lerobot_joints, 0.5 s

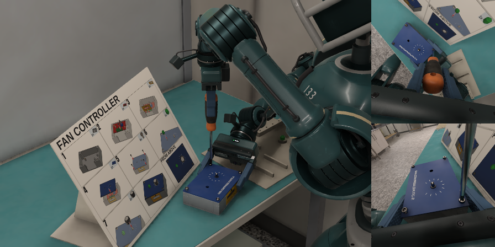R joints 34 59 -70 128 -101 20 -30, 333 -33 879, 22 89 -40, 97 -24 0, 100. L joints 136 -4 -117 91 -40 69 88, 368 -72 1059, -1 2 -100, 28 -96 -2, 33. Torso joints 373. Base. Camera 42 1240 1783, 25 -83 -49, -96 -28 -2
{"right_j1.pos": 34.2, "right_j2.pos": 58.9, "right_j3.pos": -69.9, "right_j4.pos": 128.3, "right_j5.pos": -101.3, "right_j6.pos": 19.7, "right_j7.pos": -30.4, "right_grip.pos": 91, "left_j1.pos": 136.2, "left_j2.pos": -3.6, "left_j3.pos": -117.5, "left_j4.pos": 90.8, "left_j5.pos": -39.6, "left_j6.pos": 69.3, "left_j7.pos": 88.2, "left_grip.pos": 30, "t1.pos": 373.0, "forward.pos": 0.0, "left.pos": 0.0, "turn_left.pos": 0.0}

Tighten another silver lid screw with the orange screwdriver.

{"right_j1.pos": 34.2, "right_j2.pos": 58.9, "right_j3.pos": -69.9, "right_j4.pos": 128.2, "right_j5.pos": -101.2, "right_j6.pos": 19.6, "right_j7.pos": -30.4, "right_grip.pos": 82, "left_j1.pos": 139.8, "left_j2.pos": -6.3, "left_j3.pos": -122.5, "left_j4.pos": 90.9, "left_j5.pos": -33.6, "left_j6.pos": 65.7, "left_j7.pos": 113.0, "left_grip.pos": 0, "t1.pos": 372.9, "forward.pos": -0.2, "left.pos": 0.0, "turn_left.pos": 0.0}
